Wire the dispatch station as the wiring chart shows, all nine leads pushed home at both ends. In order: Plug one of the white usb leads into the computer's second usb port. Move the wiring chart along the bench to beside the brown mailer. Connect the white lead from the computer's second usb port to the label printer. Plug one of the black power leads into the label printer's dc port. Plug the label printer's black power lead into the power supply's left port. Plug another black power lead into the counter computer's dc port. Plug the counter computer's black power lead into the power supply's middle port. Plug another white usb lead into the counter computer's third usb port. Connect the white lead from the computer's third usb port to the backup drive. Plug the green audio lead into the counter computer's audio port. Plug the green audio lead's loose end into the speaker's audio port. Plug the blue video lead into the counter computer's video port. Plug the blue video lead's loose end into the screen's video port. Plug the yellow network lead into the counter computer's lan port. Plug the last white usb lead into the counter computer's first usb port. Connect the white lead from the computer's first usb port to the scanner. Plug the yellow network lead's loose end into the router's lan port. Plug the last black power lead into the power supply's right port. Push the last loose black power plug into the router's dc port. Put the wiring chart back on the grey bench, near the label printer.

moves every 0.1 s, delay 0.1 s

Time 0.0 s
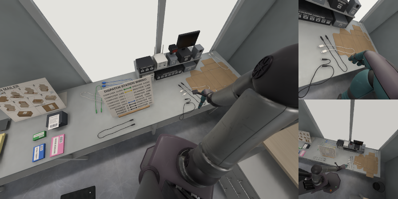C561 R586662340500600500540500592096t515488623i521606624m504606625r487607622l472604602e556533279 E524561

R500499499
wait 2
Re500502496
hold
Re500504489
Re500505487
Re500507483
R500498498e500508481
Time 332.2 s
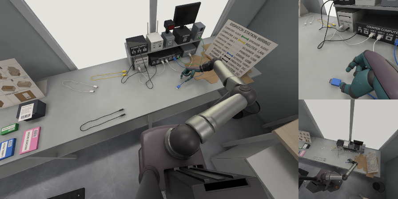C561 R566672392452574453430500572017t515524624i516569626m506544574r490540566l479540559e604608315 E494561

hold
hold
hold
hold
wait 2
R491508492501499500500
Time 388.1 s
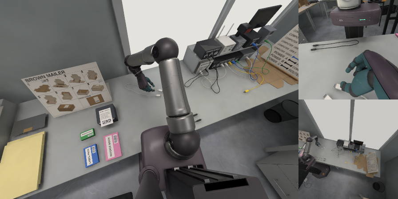C561 R504661362567574501502500400013t515527625i515567625m507543574r490540566l478539560e512569340 E494561

R500542500
R500536500501501500500
R501524499
R501513499
hold
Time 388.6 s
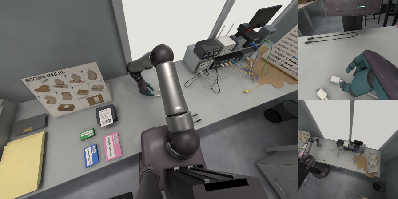C561 R503674362567574501501500400013t515527625i515567625m507543574r490540566l478539560e510578344 E494561

hold
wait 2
R508505499
R516511499
R523517498499500500500
R525520498
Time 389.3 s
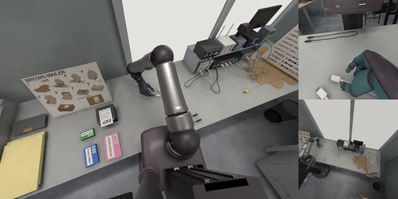C561 R506676362567574501501500400013t515527625i515567625m507543574r490540566l478539560e512579345 E494561

R521519498
R515517499
R508511499
hold
hold
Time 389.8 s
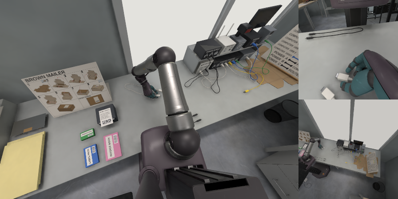C561 R512683362567574500501499400013t515527625i515567625m507543574r490540566l478539560e514582346 E494561

Rt500506500i500495500
hold
Rt499506500i500495500
R501500499t499506500i500495500
Rt499506500i501494500
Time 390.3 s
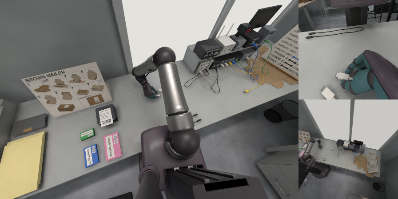C561 R512683362567574500501500400006t516532625i515562626m507543574r490540566l478539560e514582346 E494561

Rt500506498i501495498m500500499l501500499
Rt500511496i502490496m500500497r500500497l501500497
Rt500515494i502486494
Rt499510496i501491497m500500497r500500497l501500497
Rt499506498i500495499m500500497r500500497l501501497
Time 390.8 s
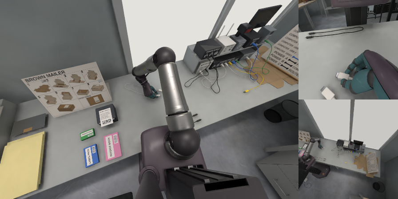C561 R512683362567574500501500400004t516534624i516560625m507544571r490540563l479539557e514582346 E494561

Rm500500497
Rm500500497r500500497l500500498
Ri501494498m500500497r500501498l500501498
hold
Rm500500497r500501499l500501499
R501497499t500508498i501492498r500501499
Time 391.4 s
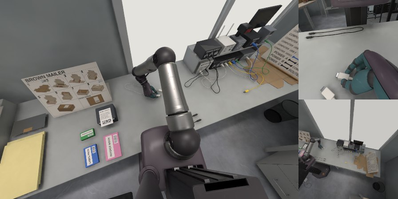C561 R512683362567574500501499400004t516533624i515561625m507544567r490541559l479540553e514582346 E494561

R501483499500499500500t500511497i502489497m500501498r500501498l500501499
R501465499500498499500m500501498l500501498
R501443499500496498500t501512496i502488496r499501498
R501427499500494497500
R501417499501492496500
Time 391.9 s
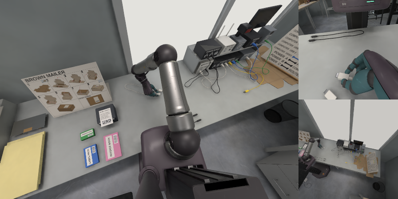C561 R512670362568573502504500400004t516534624i516561625m507545563r490542557l478542551e515572342 E494561

R502413500501491495500t501514496i502486495r500501499
R502412500501489493500t502517495i503484494
R503412502501487492500t502519493i503481493
R504412503501485491500t502522492i503479492m500500499
R505413504502483490500t503524490i504477490e486458454
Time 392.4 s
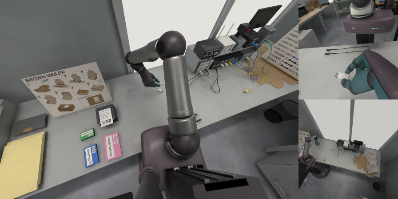C561 R512640363572569513517500401004t516534624i515560625m507545563r490543556l478542551e516554330 E494561

R506413505503481489500t503525490i505475489e474458444
R506413505504480488500e467460436
R506412506505479488500e472465435
R507412506505479489500e483469439
R508412506505479489500e495473444
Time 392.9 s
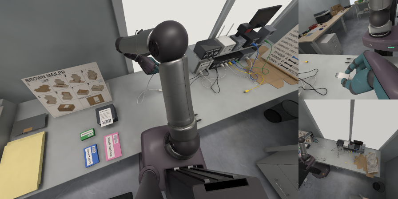C561 R514607367575557534541500409003t516535624i515560625m507545563r490543556l478542551e507539307 E494561

R509413506506479489500e507475450
R509413506507479490500
R509413506508478490500
R509413506509478490500
R508413506509478490500
